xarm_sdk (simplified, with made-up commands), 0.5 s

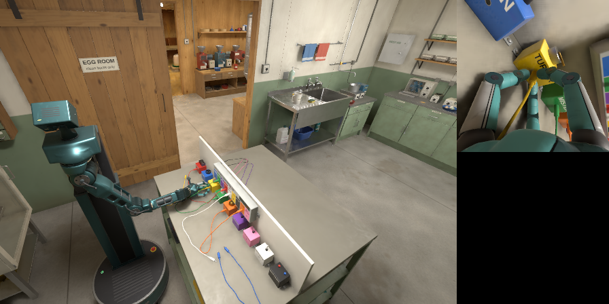R 74 642 891, -1 97 -24, 87 12 48, 15, tips 0 -15 150, 14 8 150, -13 7 151. Base. Camera 1085 196 1943, -71 43 -56, 50 87 3
arm.set_servo_cartesian([74.3, 642.0, 890.6, 116.2, -57.4, 157.8])
arm.set_gripper_position(84)
arm.move_thumb(0.0, -15.2, 150.2)
arm.move_index(14.5, 8.4, 150.3)
arm.move_middle(-12.9, 7.5, 150.5)
base.move(0.0, 0.0, 0.0)

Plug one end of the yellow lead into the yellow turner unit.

arm.set_servo_cartesian([74.4, 627.8, 898.6, 116.2, -57.4, 157.8])
arm.set_gripper_position(143)
arm.move_thumb(0.0, -20.6, 152.0)
arm.move_index(18.1, 9.9, 152.1)
arm.move_middle(-18.4, 10.7, 152.5)
base.move(-0.1, 0.0, 0.0)
